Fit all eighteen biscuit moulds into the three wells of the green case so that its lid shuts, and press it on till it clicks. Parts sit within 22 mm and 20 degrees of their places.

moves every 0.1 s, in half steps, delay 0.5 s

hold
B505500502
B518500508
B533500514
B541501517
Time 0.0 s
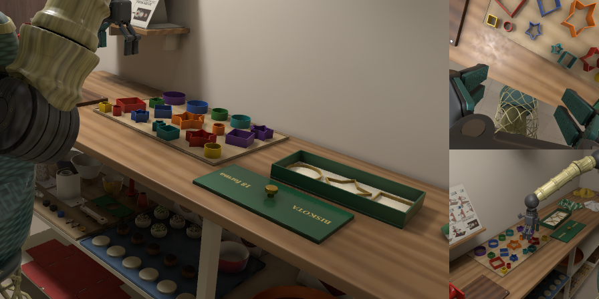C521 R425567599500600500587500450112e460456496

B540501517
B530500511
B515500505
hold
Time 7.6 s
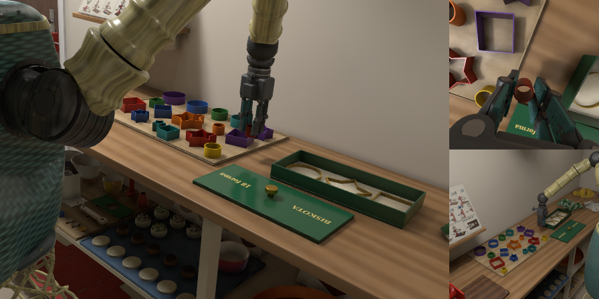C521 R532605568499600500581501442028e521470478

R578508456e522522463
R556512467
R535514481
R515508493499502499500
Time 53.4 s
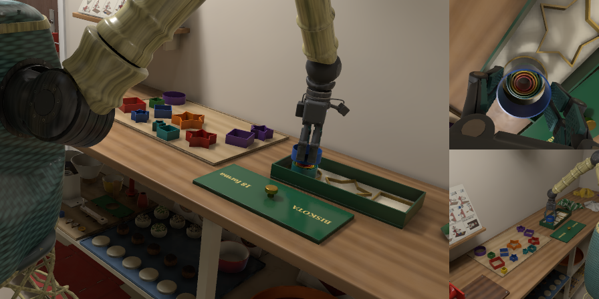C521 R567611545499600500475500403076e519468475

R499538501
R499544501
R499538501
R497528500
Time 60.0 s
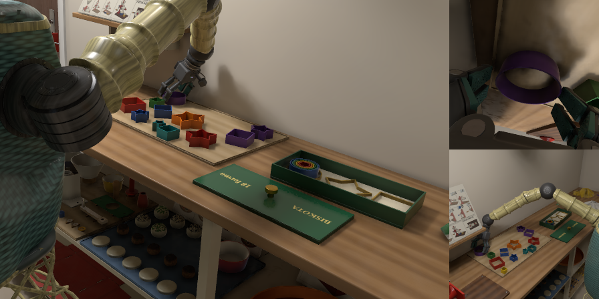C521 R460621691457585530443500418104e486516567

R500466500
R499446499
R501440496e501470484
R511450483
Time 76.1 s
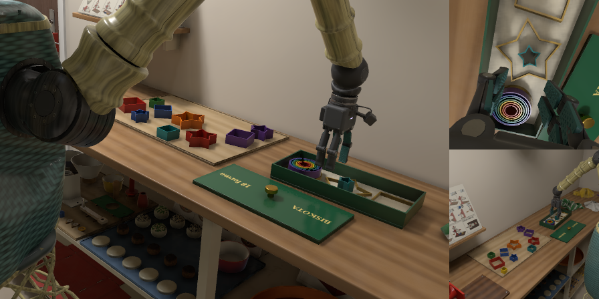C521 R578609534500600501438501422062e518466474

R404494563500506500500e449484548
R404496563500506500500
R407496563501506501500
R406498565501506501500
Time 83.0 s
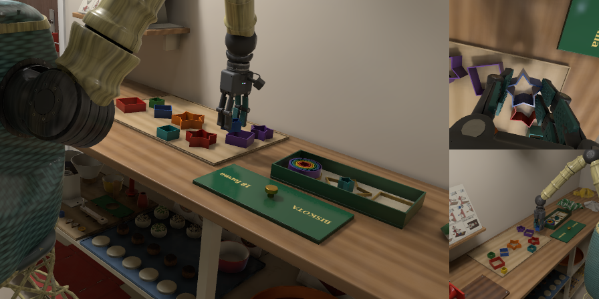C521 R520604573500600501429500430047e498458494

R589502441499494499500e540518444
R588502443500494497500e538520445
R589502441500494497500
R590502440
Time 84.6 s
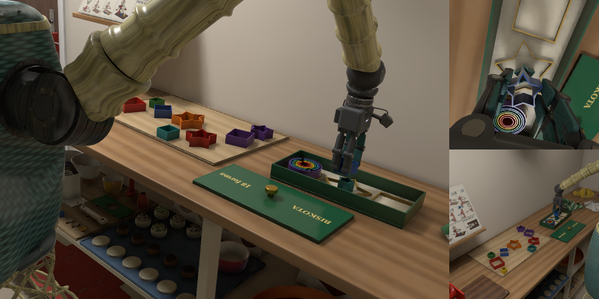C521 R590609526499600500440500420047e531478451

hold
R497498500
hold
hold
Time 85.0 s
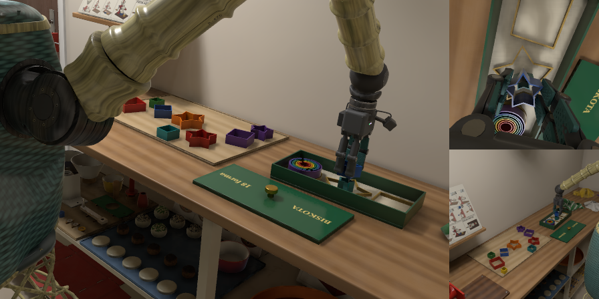C521 R591609526500600500440500420047e531478452

R499498501
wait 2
R499518501500498500500
R499538501
R501544501
R501536501e516516507
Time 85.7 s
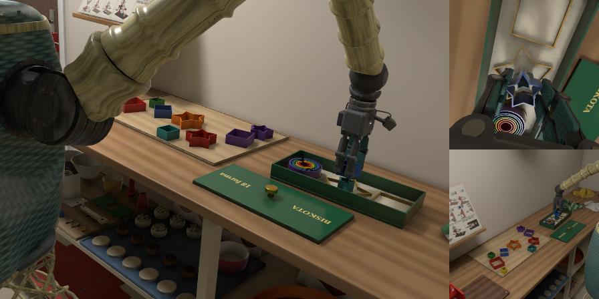C521 R590609526500600500440500420047e531478452

R499528501501502499500
R497520500
R497512500
R500506500500500500513
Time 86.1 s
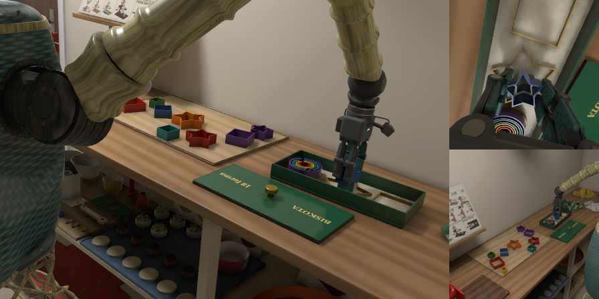C521 R591616526500600500441500419047e534480454

hold
hold
R497500500
hold
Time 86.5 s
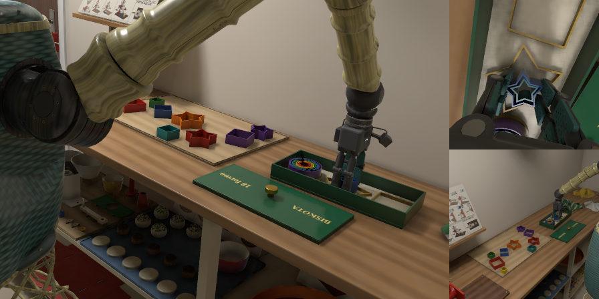C521 R591621526500600500440500420047e535482455

hold
hold
hold
R500466500
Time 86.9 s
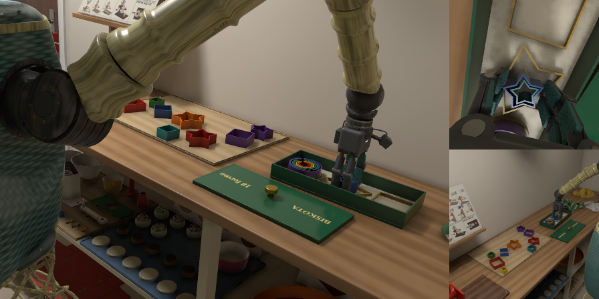C521 R591621526500600500440500420060e536483456

R497438503500498500500e480476478
R488438519500490500500e483480483
R476458537500484500519e490490502
R466478562500480500500e494494524
R457484580500476500500e497494541
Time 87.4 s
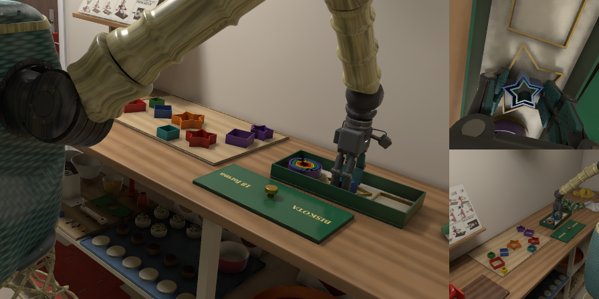C521 R591619526500600500440500420060e535482455

R447486590500474500500e498498551
R444488593500474500500e497500555
R446492592500476500500e499502557
R447494593500476500500e499504557
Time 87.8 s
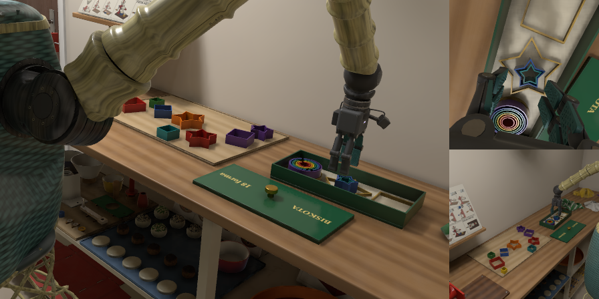C521 R586609534500600501449501414079e532478455

R449494592501476501500
R447496593501476501500
R447496593503474500500
R447498593503474500500e496512562
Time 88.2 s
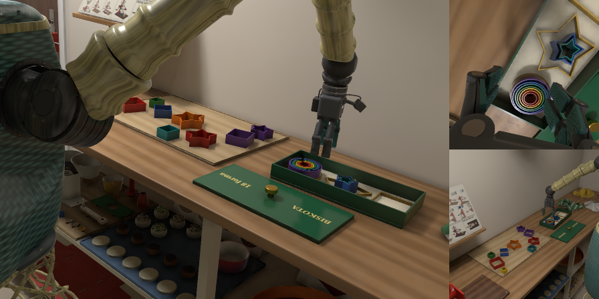C521 R575607553500600500466500406079e531478467

R446500592501476501500e496516562
R449502592500476500500e493518565
R447504593501474499500e490518568
R446504595503474500500e490520568
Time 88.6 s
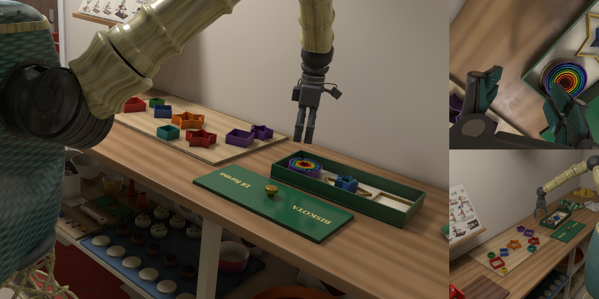C521 R566607571500600500482500402079e530479478

R449508589501476501500e490522568
R454512580501478501500e490524563
R465516563503480500500e493522551
R476518543503484500500e497520535
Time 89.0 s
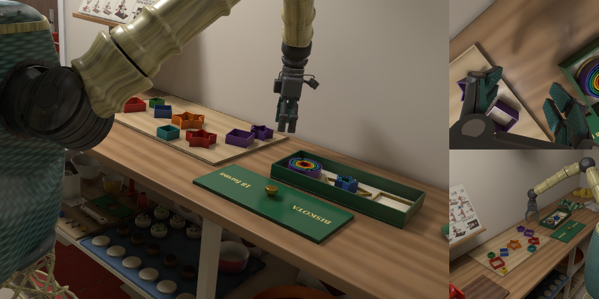C521 R555607591500600499501499400079e528482493

R486512520e499512518
Re502506504
R500498500500500500500
hold
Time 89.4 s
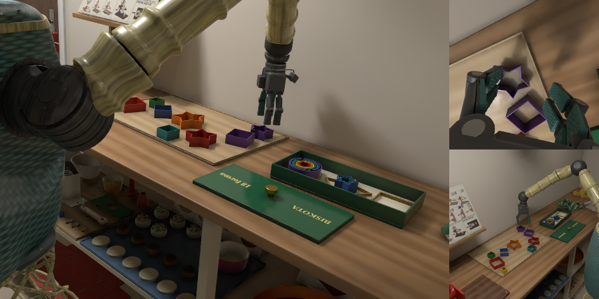C521 R544609609500600500518500402079e526486508

hold
R497532500
R496558499
R497556500
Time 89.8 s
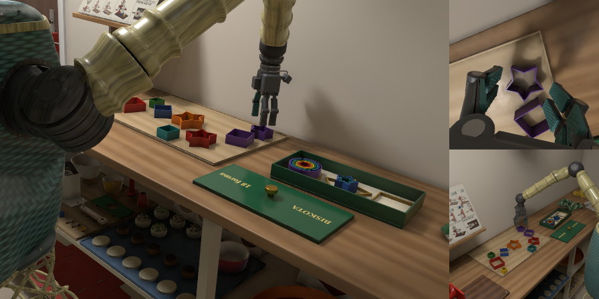C521 R542611613500600500524500403079e525489513

R500530500
R499510499e507508501
hold
hold
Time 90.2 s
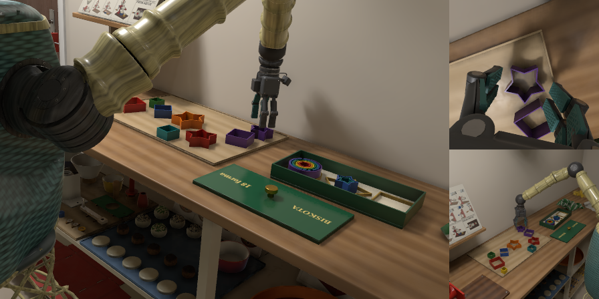C521 R541617613500600500524500403079e526491516

R500500500500500500482
hold
hold
R500500500500500500492
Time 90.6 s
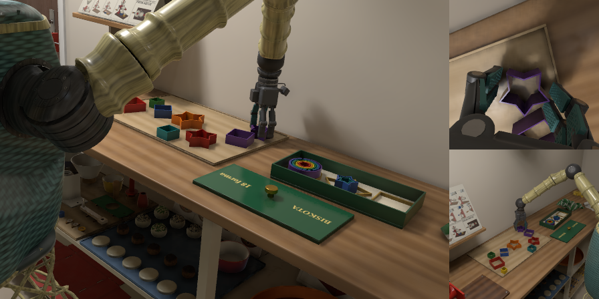C521 R541621613500600500524500403079e527493517

hold
hold
R499500499500500500506
hold
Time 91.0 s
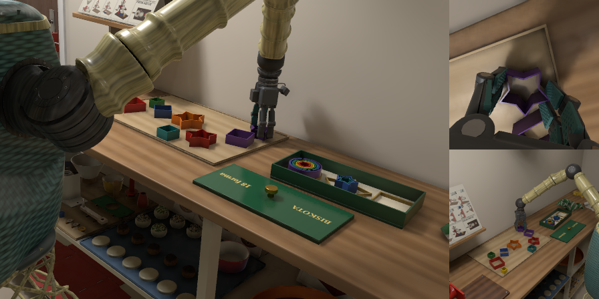C521 R541621613500600500524500403065e527493517

hold
hold
hold
R499484501
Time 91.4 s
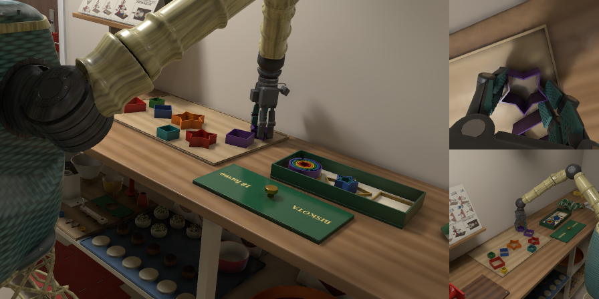C521 R541622613500600500524500403063e527493517

R499466501
R499446499
R500440494
R508450483500502500500e501478467
R520466464500504500500e509482456
R537478438500506500500e517482439
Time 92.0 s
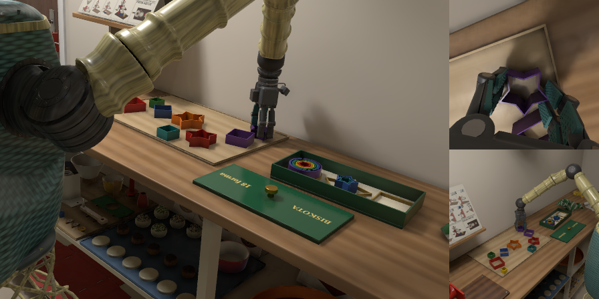C521 R541621613500600500524500403063e526493516

R547484418500508500500e521482426
R550488410500508500500e523486420
R553490407499508499500e522488419
R553492407497508500500
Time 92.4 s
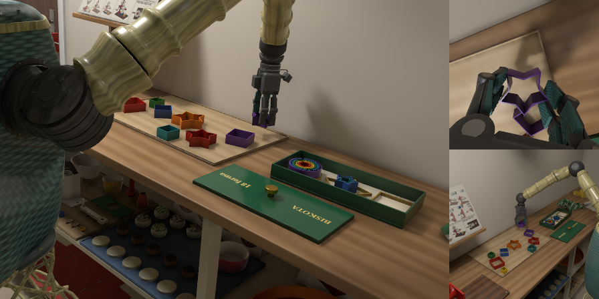C521 R542609611500600500523500403063e526486508

R553494404497508500500
R553498404499508499500e516496419
R551498405499508499500
R554498405497508500500
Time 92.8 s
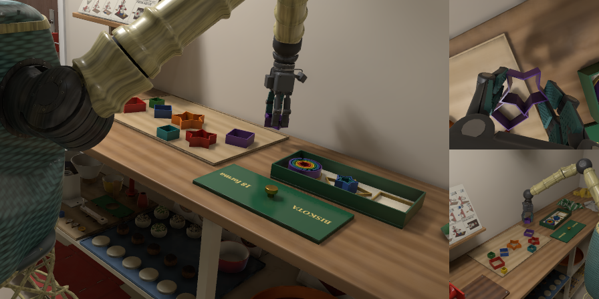C521 R551606596500600501518501402063e529484495

R554500405499508501500e512506420
R553502407500508500500e512510420
R554504405499508499500e508508422
R553504407499508499500e505508431
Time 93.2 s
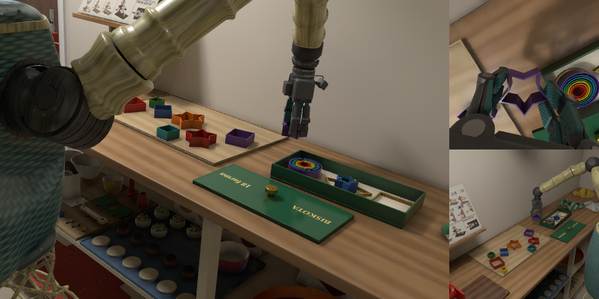C521 R563605575500600501512501401063e534482477

R551506408497506500500e503510433
R549510414497506500500e503512442
R545512424499508499500e503512450
R534514444499508499500e502508469
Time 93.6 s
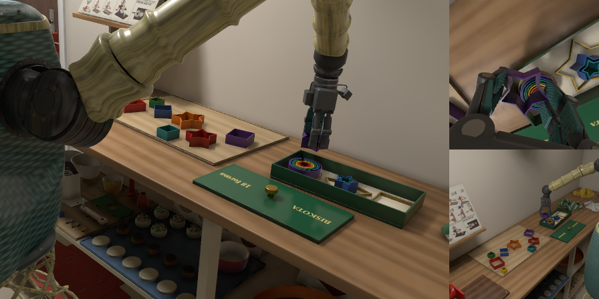C521 R575605555500600501506501400063e536483459

R520516464e502506486
R508510483e501502496
R501502496
hold
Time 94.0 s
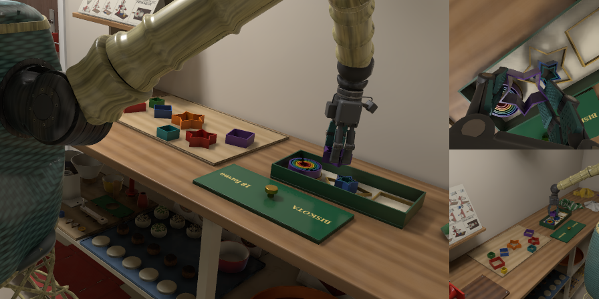C521 R586607535499600501501501400063e538486444

hold
R499518501500502500500
R500538503
R500544503e516518512
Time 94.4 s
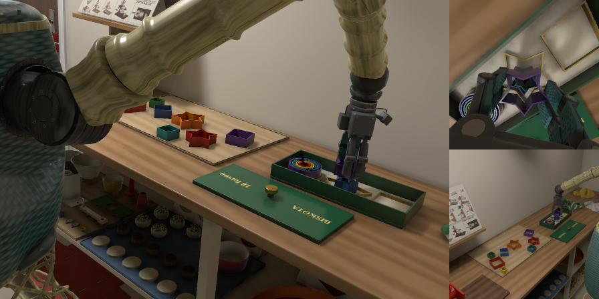C521 R591610526500600501498501400063e538488439

R500538500e514518505
R497528497e510514504
R499520499e506508506
R499512501e504506504
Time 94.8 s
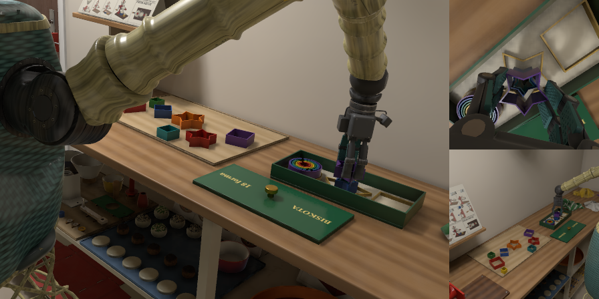C521 R591614526500600500497500400063e539489441

R499506501500500500514e503504500
hold
hold
hold
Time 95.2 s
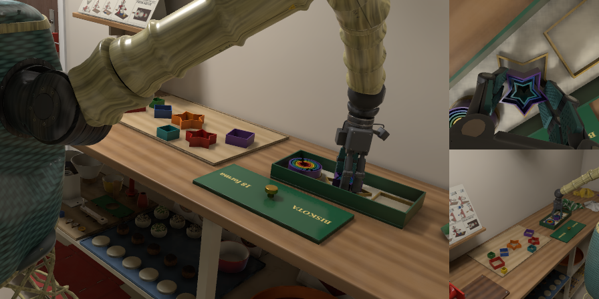C521 R591620526500600500497500400063e542492442

hold
hold
hold
R500468500
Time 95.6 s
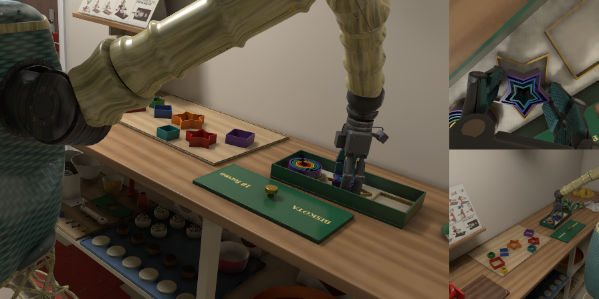C521 R591622526500600500497500400077e542493442

R496440502e478474485
R479440510e477472492
R458462524499500499516e480474506
R437476540e481470523
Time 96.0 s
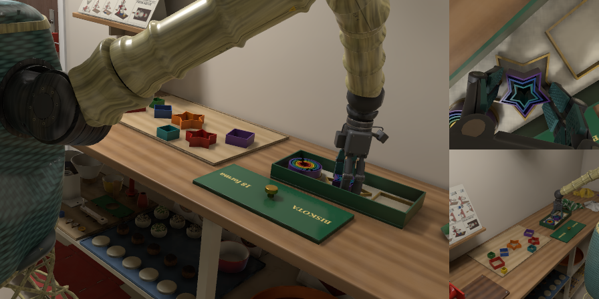C521 R591622526500600500497500400077e542493442

R421484552e478468535
R411488553e477466542
R407490558e476468546
R405492559e476468549
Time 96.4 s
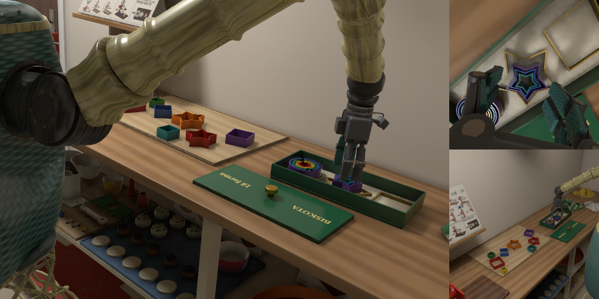C521 R587611528500600500497500400078e538487441

R405494559e476472552
R405496559e476472554
R407496558e475476556
R405498559e472476559
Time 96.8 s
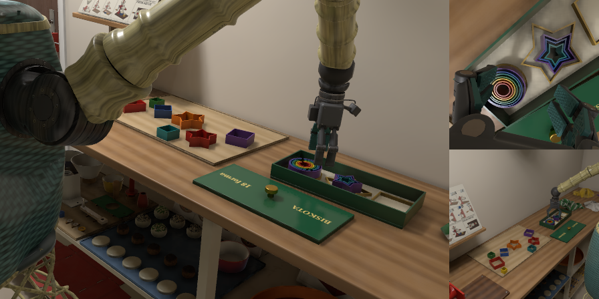C521 R569609540501600500497500400093e532479450

R405498559e469478562
R405498559e469480564
R408498559e468482563
R407500560e465484566
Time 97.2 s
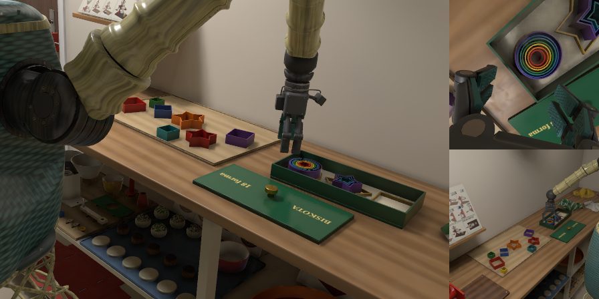C521 R549608552501600500497500400093e526473463

R405502559e464488567
R405506559e462490569
R407508560e459492572
R410510558e459496569
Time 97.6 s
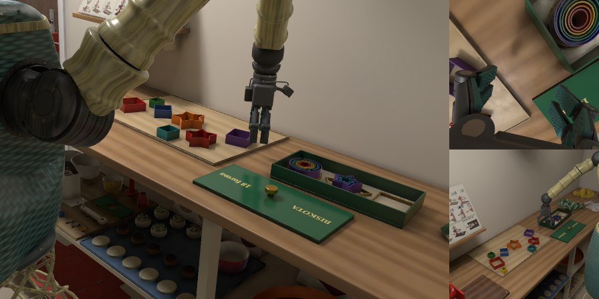C521 R529608565501600500497500400093e519468478

R417510553e462498563
R436514541
R456516529
R478514515
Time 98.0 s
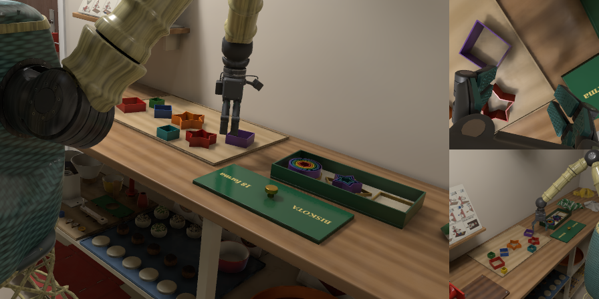C521 R511609576501600499497499400093e512465489

R494504506
hold
hold
hold
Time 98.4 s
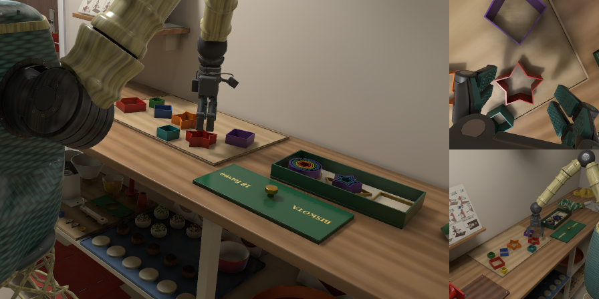C521 R496611586501600499497499400093e503465504

hold
R499528499
R499556499e504522540
R499552501
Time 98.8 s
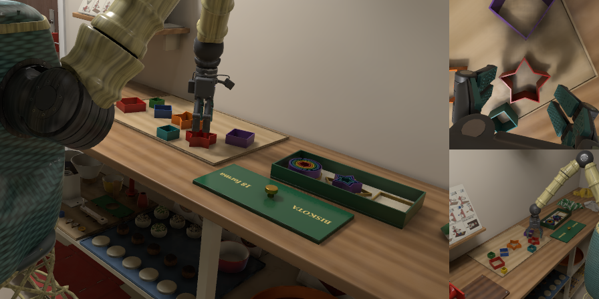C521 R494613587500600500497500400093e501465507

R500530503
hold
hold
R499500501
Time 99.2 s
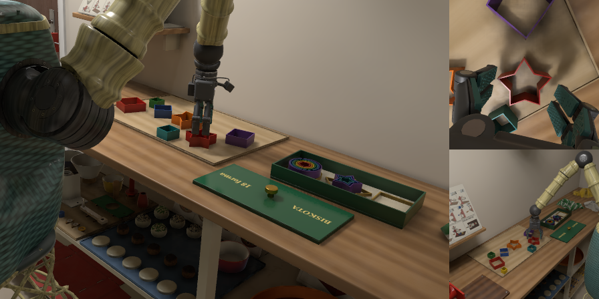C521 R494616587500600500497500400093e501466509

R500502500500500500482
hold
hold
hold
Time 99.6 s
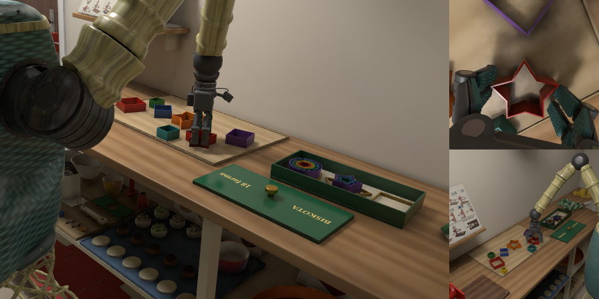C521 R494622587500600500497500400093e502469514

hold
R499498501500500500494
hold
hold
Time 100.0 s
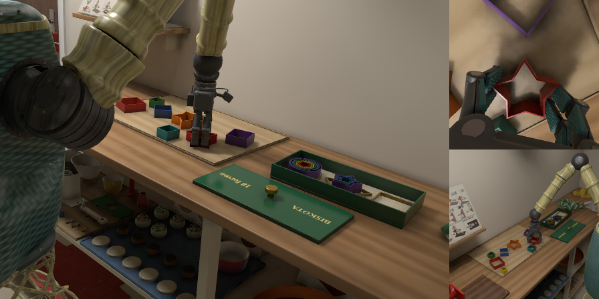C521 R494622587500600500497500400080e502469514

hold
R500484500
R500466500
R499446499e502480460
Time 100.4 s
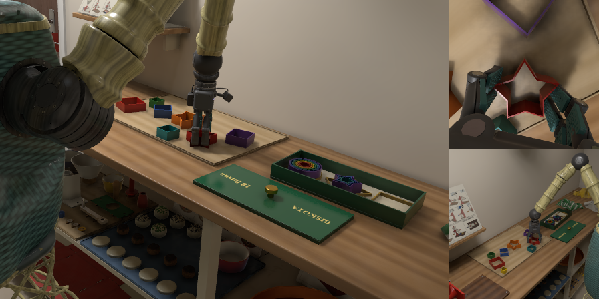C521 R494622587500600500497500400078e502469514

R501440496500502500500e504480455
R517450488500506500500
R538468478500510500500
R561480462500514500500e524494446
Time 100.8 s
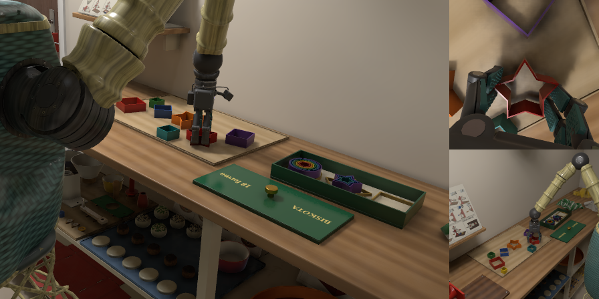C521 R494619587500600500497500400077e501468512

R581486450500516500500e532498437
R590490442500516500500e535502434
R593492442499516499500e532502437
R595494441499516499500
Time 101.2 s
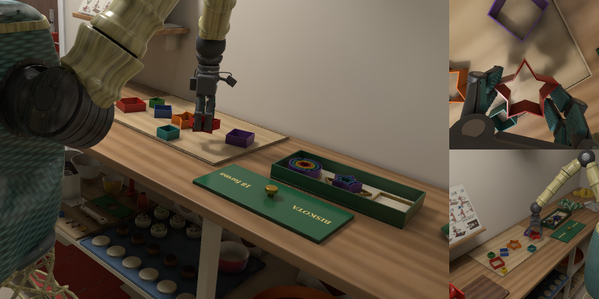C521 R496609585500600501494501400077e502464504

R595494441499514499500
R595496441499516499500e527508443
R595498441499516499500e528512444
R595500441499516499500e524512448
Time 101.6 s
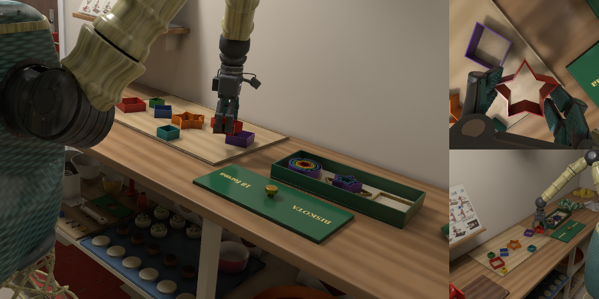C521 R514606574499600501482501402077e509464491

R596500442499516499500e523512450
R593500442499516499500e523514453
R593500442499516499500e520516456
R595502441499516499500e520518458
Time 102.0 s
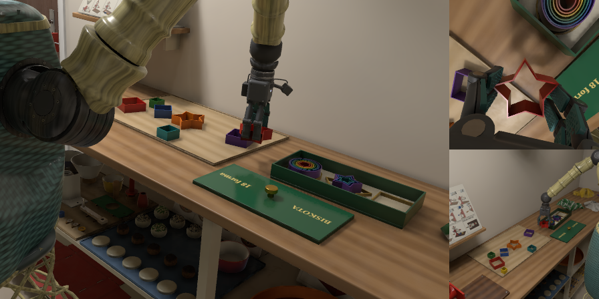C521 R537606560499600501470501405077e518466474

R595504441499514499500e522518463
R595506441500516497500e522520465
R593508442500516497500e523524470
R586510447497516497500e522524477
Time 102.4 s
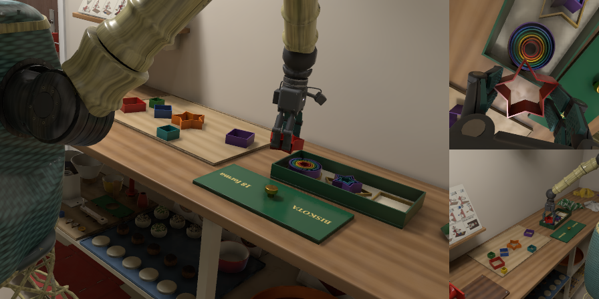C521 R555606549499600501460500409077e522469465

R577512454497514497500
R556514467499512499500
R535516478499510499500
R515510490
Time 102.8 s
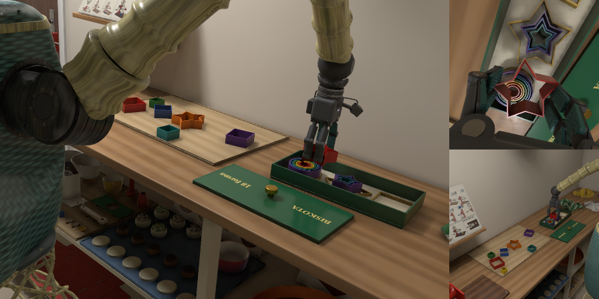C521 R575607536499600501449501414077e527474455

hold
hold
hold
R499518499
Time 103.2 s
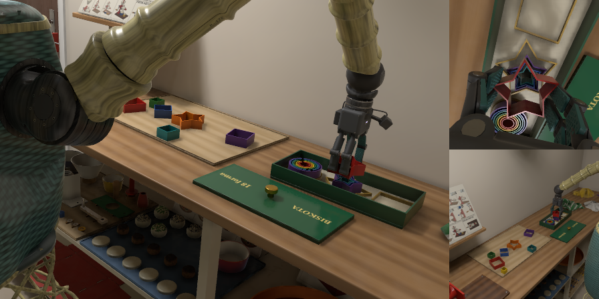C521 R590610527499600500441500419077e532479451

R500536497e516518504
R501542499
R500536500
R497526503
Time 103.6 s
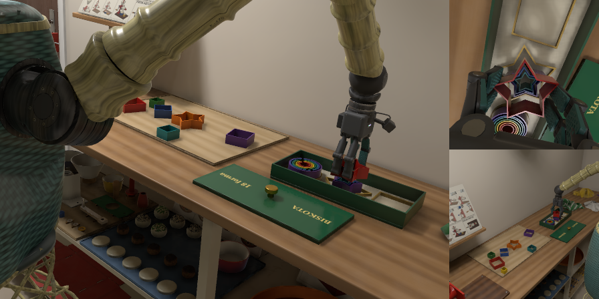C521 R591611527500600500440500420077e533479452

R496518502501500499500
R497512500
R500508500500500500514
R500502500500500500500
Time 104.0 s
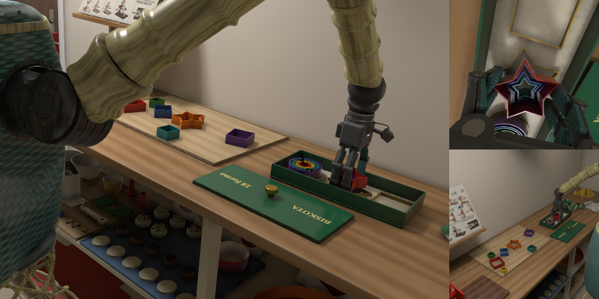C521 R591618526500600500440499420077e535482453

hold
hold
hold
hold
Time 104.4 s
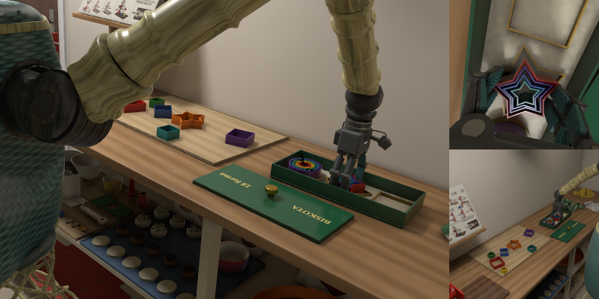C521 R591622526500600500440500420078e537484455

hold
R499468501e493490485
R496440502
R482442513500502500500
